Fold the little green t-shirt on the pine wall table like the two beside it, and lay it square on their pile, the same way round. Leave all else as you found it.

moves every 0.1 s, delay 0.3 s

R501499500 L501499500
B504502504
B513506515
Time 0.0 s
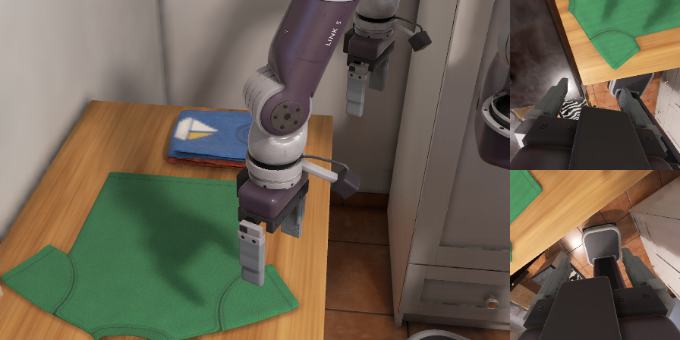C536 R550647509500600500550499587094e587531513 L507649411501600500551499586094e541532421

B525512529
R497501501 B536517542
B545522552
B551526559
B554528563
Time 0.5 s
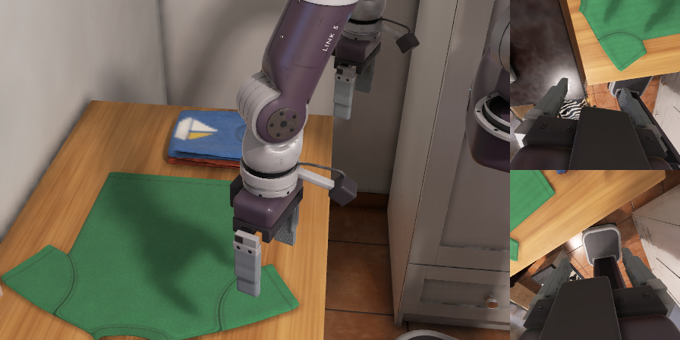C536 R538646504500600500543500590094e573531510 L502649402500600501544499590094e534532415

L502499500 B556529565
B552527562
B547524555
B539520546
B528514533
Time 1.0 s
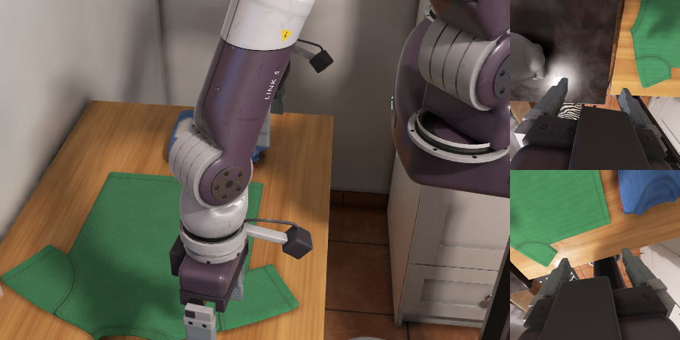C536 R499647482501600501521499598094e533531496 L488649374501600501522499597094e518532395

B516508519
hold
hold
hold
hold
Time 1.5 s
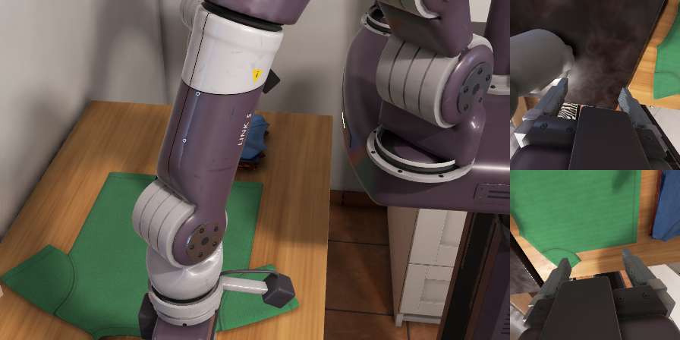C536 R485647468500600501511499599094e517530487 L485649360501600501512499599094e512532384

hold
hold
hold
hold
R497499504 L499499511500501501500
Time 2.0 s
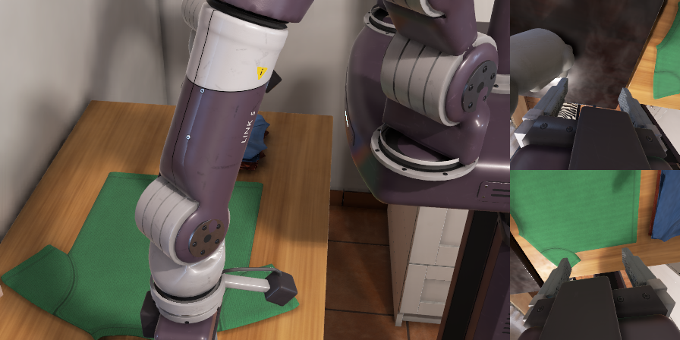C536 R485647469500600501511499599094e517531487 L485649361501600501512499599094e512532384

R491500507500500500495 L495500521500502501495
R486501510 L493500528500502501500
R485501512500500500493 L492501532500502502496
R483502513 L490502537501503502500
R482502513500500501495 L488502540501504503495
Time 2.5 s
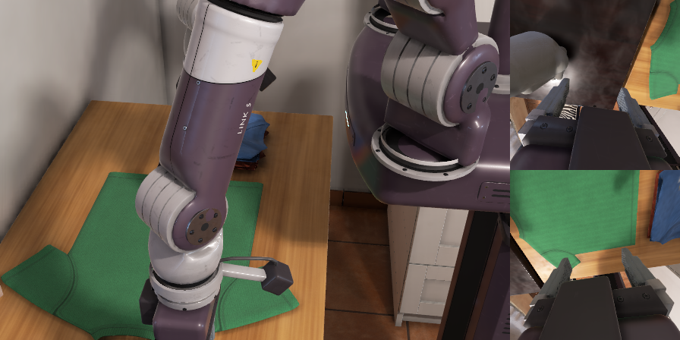C536 R481647471501600501511499599089e515532488 L483649368500600501514499599089e510531388

R480504514 L486503542501504503500
R479505515500501501495 L484503544501504503495
R477506516 L481504546502504503500
R477507516500500500494 L479505547502504503494
R477509516 L477507547501505504500
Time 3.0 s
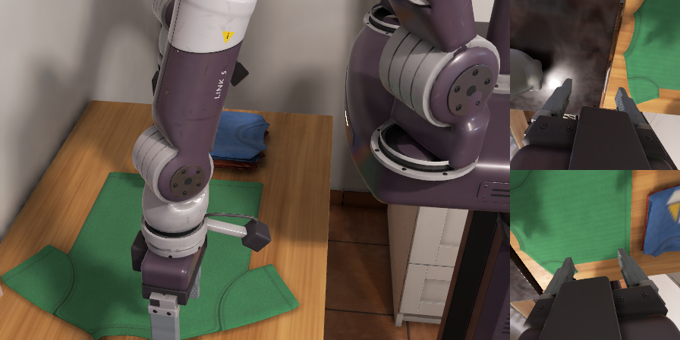C536 R471649478500600500511500599075e509536492 L476652389496600501520500598075e505531400

R477511516500500501494 L474507546501505504494
R477512516 L472507544502505504500
R478513516500501501494 L471508542502505504494
R479513515 L470509539502506504500
R479514514500500501494 L468509537502506504494
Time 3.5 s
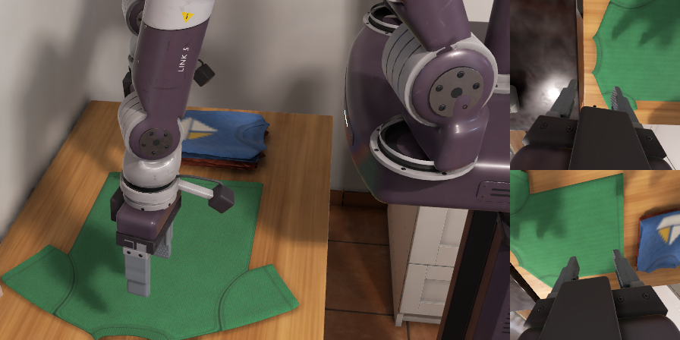C536 R458655487501600500511500599063e500544497 L463656413490599503528500596063e497535415

R479515513 L466509534501505504500
R481516513500500501495 L465509530501505505495
R481516512 L463510527503507506500
R483516511500500501494 L461510526504508506494
R485516510 L460510524503508506500
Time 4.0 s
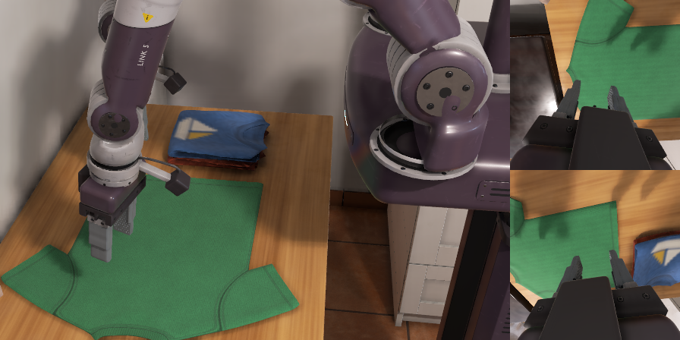C536 R446663495501600500512500599046e493555502 L446661432484599506538501593046e489544426

R485516509 L459511521503508506500
R487516508 L461512519503508506500
R489517508500501501500 L464513516503508506500
R490518507 L469514512503507506500
R491519506 L473515509503505505500
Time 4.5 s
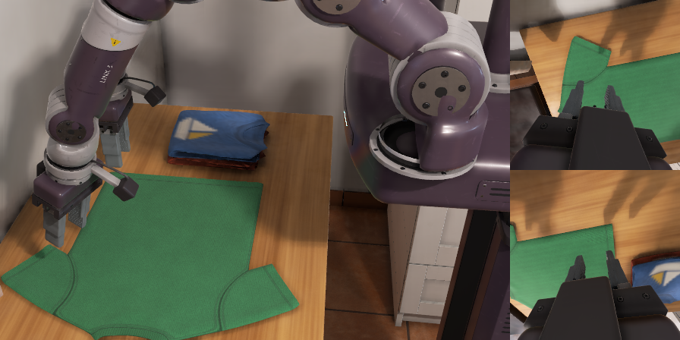C536 R437672500501600500512500599040e488567505 L424668444477596514551500586040e482559430

R493517505 L478519506502503504500
R494515504 L482522504
R496513503 L487522502
R497510502 L490519501
R498505501 L494511500
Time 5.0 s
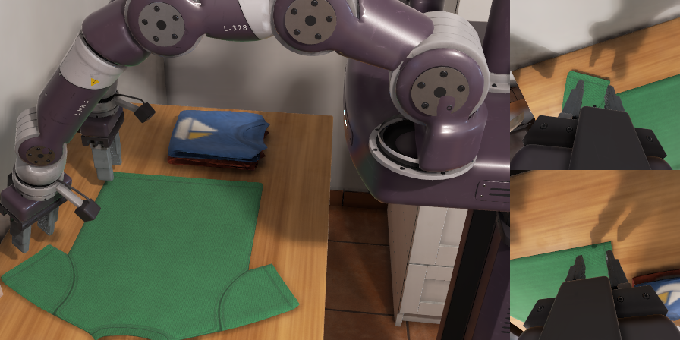C536 R432682503500600500513500599040e485579507 L411678449473594519558500582040e477576431

R500501501 L499504499
hold
R502499500
hold
hold
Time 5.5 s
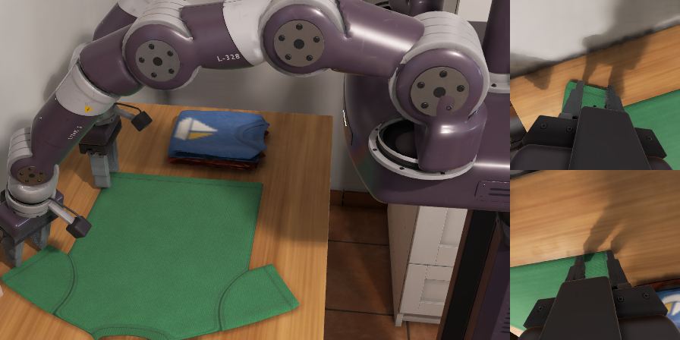C536 R431685504500600500513500599040e485583508 L408684449472594519558500582040e476583431

L501498500
R502498500
hold
hold
hold
R500501500 L501501500
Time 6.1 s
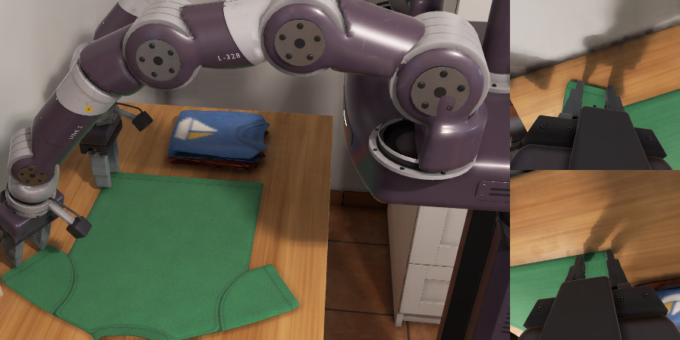C536 R431685504500600500513500599040e485583508 L408684449472594519558500582040e476583431

R499503500 L501503500
R499506500 L500505501
R499507500500499500500 L500506501
R499506501 L500506501500500499500
R499504501 L500505500
hold
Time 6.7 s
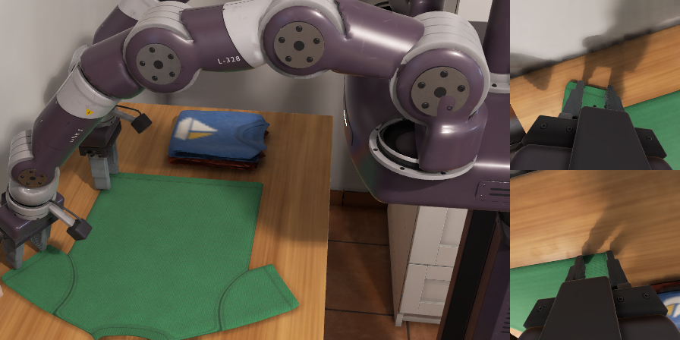C536 R430687504500600500513500599040e485587507 L407686450472594519558500582040e476586431

R501503500
hold
hold
hold
hold
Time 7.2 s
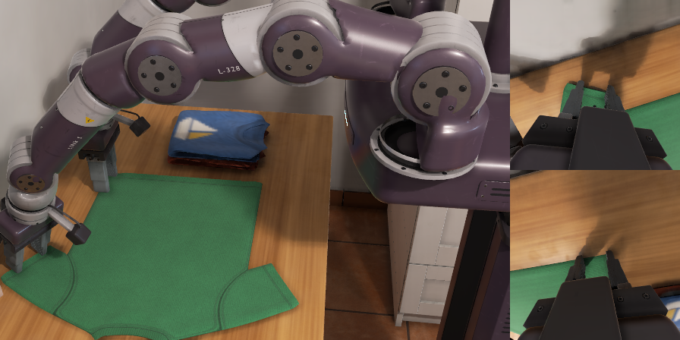C536 R430688504500600500512500599040e485588507 L407687450473594519558500582040e475588431

R501502500 L501501501
hold
L501501501
L500502501
hold
L501502500
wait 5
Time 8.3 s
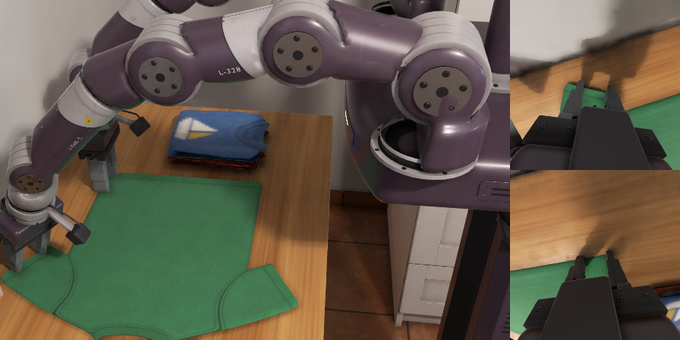C536 R430688504500600500512500599040e485588508 L407687450473594519558500582040e475588431

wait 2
R501501500500500500494 L501502500500500500494
R501502499
R501502498499500500497 L501503500500500500496
R501502498
R501502498500500500495 L501502500500501500495
hold
R501502498500500500496 L501502500500500500496
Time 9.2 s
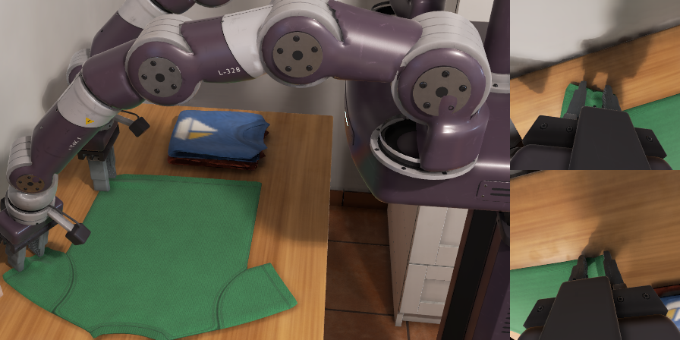C536 R430688504500600500512500599031e485589507 L407687450472594519558500582031e475588431

R502503498
R502503498499500500496 L502502500500500500496
R502502498
R502502498500501500495 L501503500500500500495
R502503498
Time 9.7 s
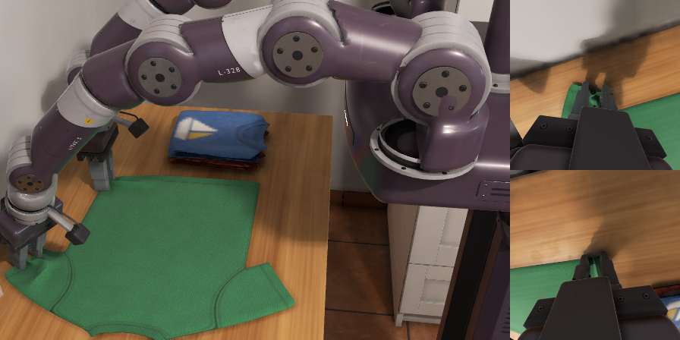C536 R430688503500600500512500599019e485589507 L407687450472594520558500581019e475588431

R501503498499500500496 L502502500500500500496
R501503498
R501502498500500500496 L501503500500500500496
R502502497
R502503497
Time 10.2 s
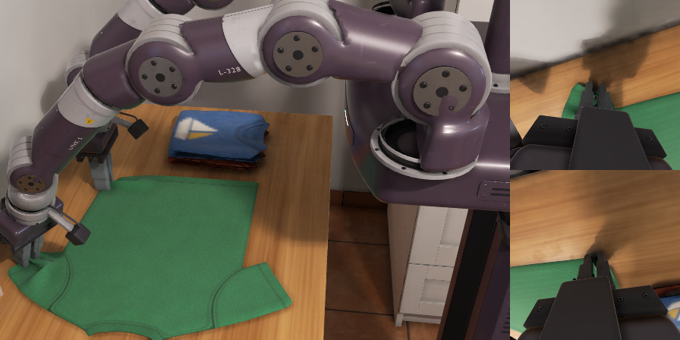C536 R429688502501600500512500599011e485589506 L407687450472594520558500581011e475588431

R501502497 L502502500
hold
L501503500
hold
hold
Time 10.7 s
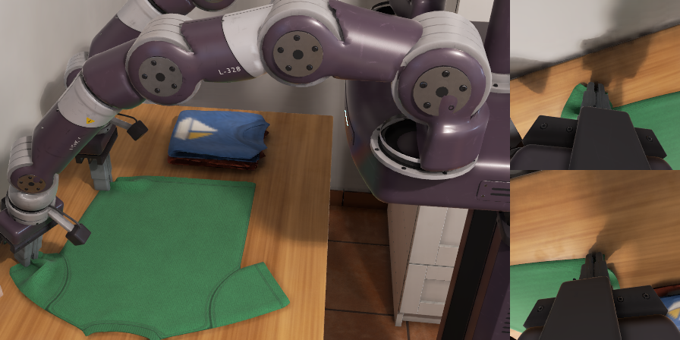C536 R429688501501600501512499599005e485590506 L407687450472594520558500581005e475588431

hold
L502502500
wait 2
R502502499
R502500499499500502500 L503497500501499500500
R502498499499500503500 L504492499501498499500
R502495500500500504500 L504486499500497500495
R503492500500500504500 L506482499500496500500
R504490500500501505500 L508481499500495501500
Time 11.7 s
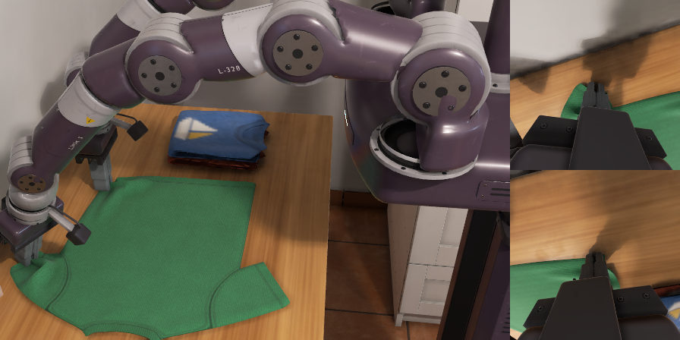C536 R429687501499600500512500599005e485587506 L407687450472594520557499582005e476586431

R504490500500501505500 L509481498500495501500
R504490500501500506500 L511481498501494502500
R505490500501500507500 L514481498502492503500
R507490499501500507500 L517481497502491503500
R509490500501500507500 L518482497502491504500
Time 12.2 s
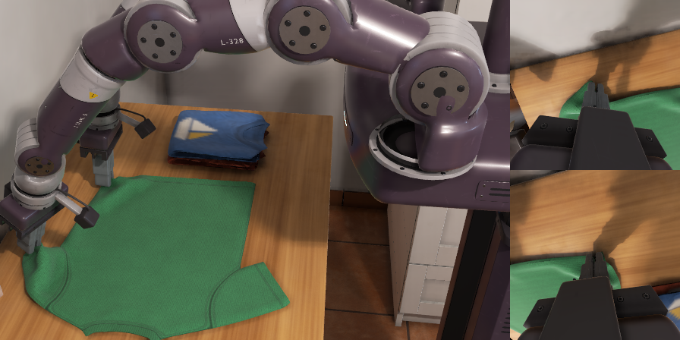C536 R430684500490600500513501599005e486577505 L411678449469593518550500587003e478573432

R510491500501500507500 L520484496502490504500
R510492499501500508500 L521487496501490504500
R509493499501500508500 L522489496501489504500
R510495498501500508500 L523491495501489505500
R510496498500500508500 L524492495501490505500
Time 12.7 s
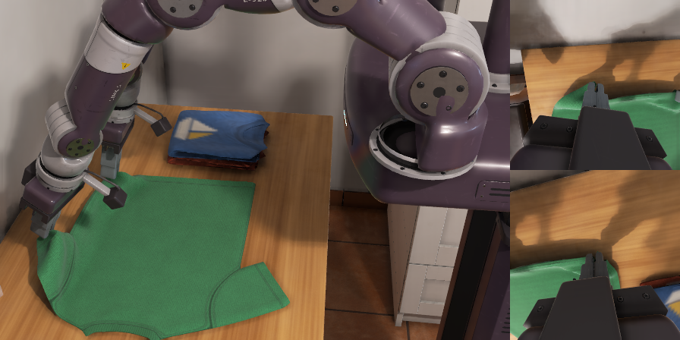C536 R434679500477597503513500599005e490567503 L419669447459590516535499594003e487562432

R511496497500500509500 L524494496501489505500
R511498498500500508500 L523497496500489504500
R512500499501500507500 L521499496500490504500
R511502500501500506500 L519501497500491504500
R511502500501500506500e526513502 L518502497500491504500e509501502
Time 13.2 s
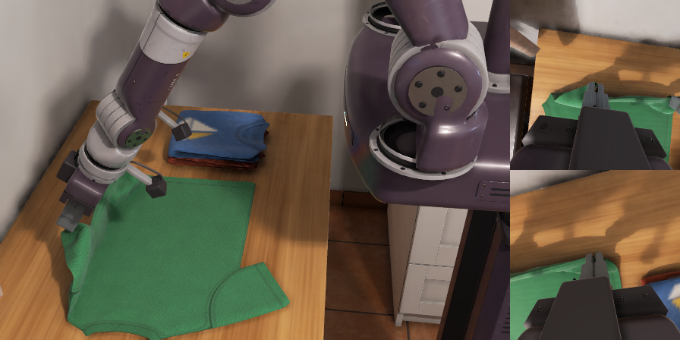C536 R438677499461592504513501599005e502568503 L431665445449586508515500599003e503560432

R510502500501500505500 L516503498500492504500
R508501500500500505500 L514503498500493504500
R507501500500500504500e515508501 L512503499500494503500
R507501500501500503500e508504500 L510502499500495502500
L506501499
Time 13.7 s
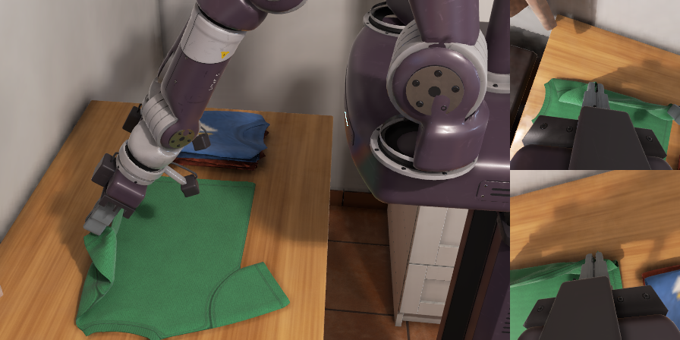C536 R443677499451587506513501599005e516575504 L440666443442582499499500600003e510560433

hold
hold
hold
hold
hold
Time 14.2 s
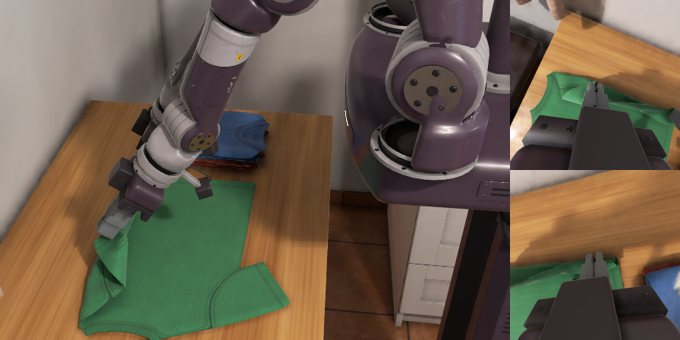C536 R444678499447585507513500599005e518575504 L443667443440580496493500600003e511561434

hold
hold
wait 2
R503500501500500502500e498500500 L503500500500499502500e508506499
R505500501501500504500e500498499 L506501500500497504500e508506501
R507500503502501505500e500497497 L509501499499496505500e505505504
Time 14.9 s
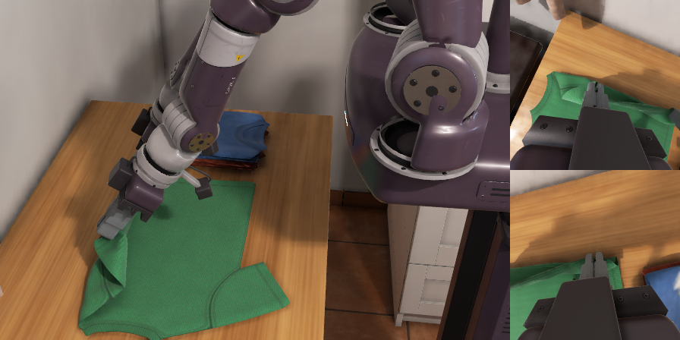C536 R444678499447585507513500599005e518575504 L443667443440580496493500600003e511561434

R506499502502501507500e497496496 L511503499499496506500e500503507
R505500499501500509500e501501496 L511504499499495507500
R504499499501500510500e504504497 L511505499499494508500
R505499500501500510500e504505497 L513506499499494508500
R505497500501500511500e500504496 L512506499499495508500e497510513
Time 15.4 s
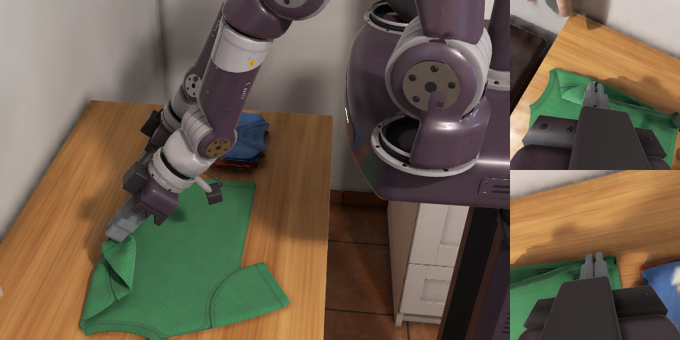C536 R446677499437577508513500599005e518574502 L447668442434574491487500599003e514563436

R505499500501500511500e500507495 L512507499498495508500e495512515
R504500500501500511500e500508495 L511508499498495508500e496514516
R504501500502500510500e499510495 L510509499499495507500e497515514
R504500500502500509500e498510495 L509508499499496506500e497515512
R503500500502500507500 L508506499498497505500e498513511
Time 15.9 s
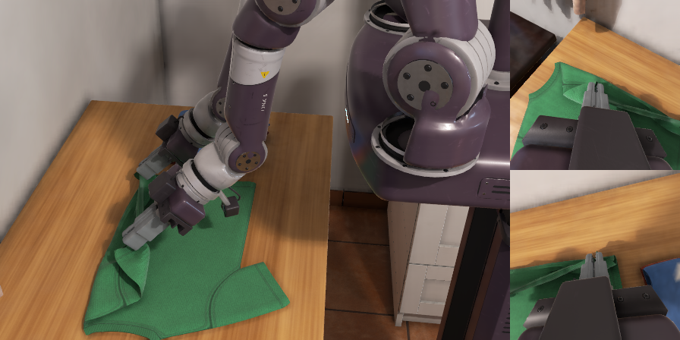C536 R448677498424564509513501599005e519577500 L453673442425564482477500597003e513570443

R502500500502501505500 L506504499499498504500
L503502500
R500499499500500501500
L501500500
hold
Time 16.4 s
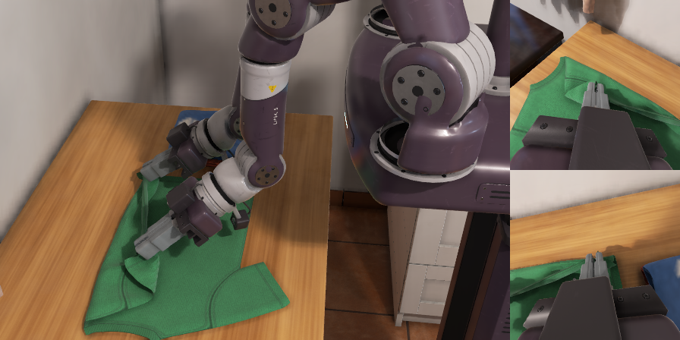C536 R449677498417555512513499599005e519581498 L456676441421557477472500596003e513575448

hold
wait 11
R500498501 L497495500500502500500
R497497501 L492491501500504500500e493492497
R495497501499500499500 L489489502500506500500e490489495
R494497502 L486488503500508499500
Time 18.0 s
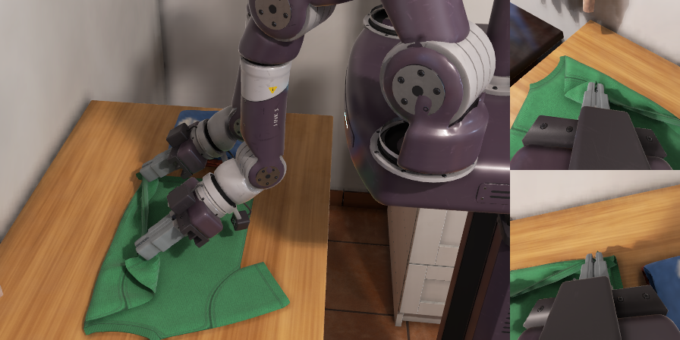C536 R449677498417555511513499599005e519581498 L456676441421558478473500596003e513575447

R493497502499499499500 L483487504500510499500
R492496501499499498500 L482487503500511499500
R491495501 L480488504500512499500
R490497502499500498500 L478490504500513499500
R489499502e498499503 L477493504500513499500e484494486
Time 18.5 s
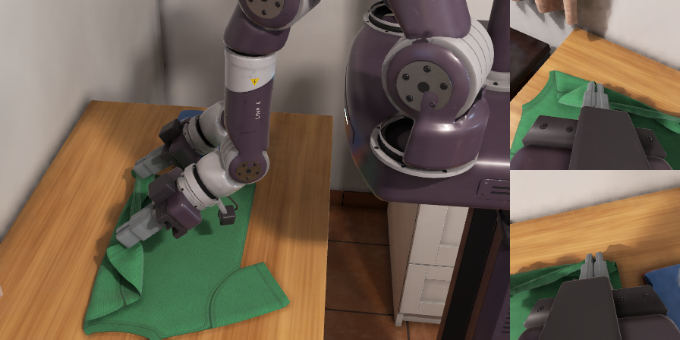C536 R445676499418557510512501599005e517579500 L447670443420559491489500599003e508569442

R489499501500500498500e491498501 L477497505501513498500e488497493
R490500501500500497500 L477500506500513498500e488502486
R491500501500500497500 L477500505500513498500e487503486
R491501501499500498500 L479501504500512498500
R491501501499500498500 L480502504500512498500
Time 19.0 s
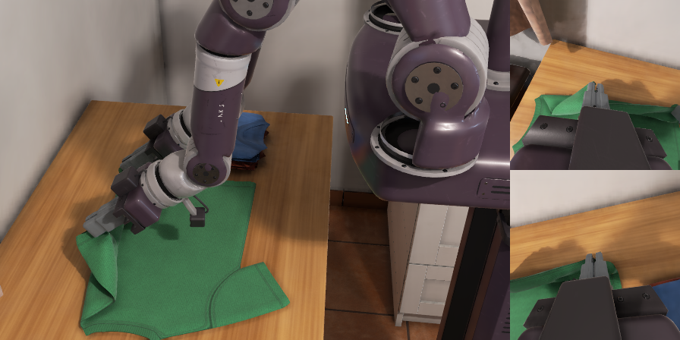C536 R438676500420560509512501599005e513579501 L434667445421561509512501599003e502567434

R493502501500500498500 L482504504500511499500
R493502500500500498500 L484505504500509499500
R495502500 L486504503500508499500
R496501500 L490503503500506499500
Re503504502 L495502501e495503498
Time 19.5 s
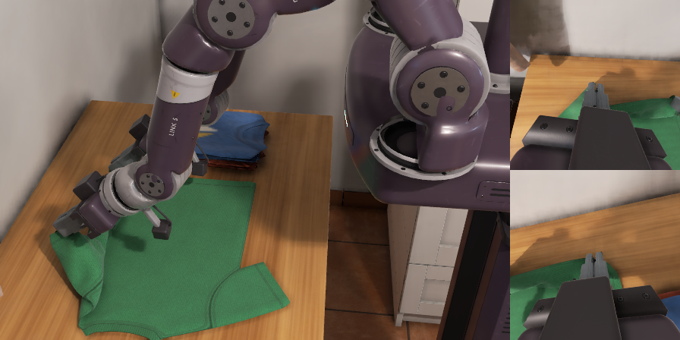C536 R434677500423563509512501599005e510580502 L423669447427563524532501595003e495570429

L499500501500501500500e497501499
Le499500499
hold
hold
hold
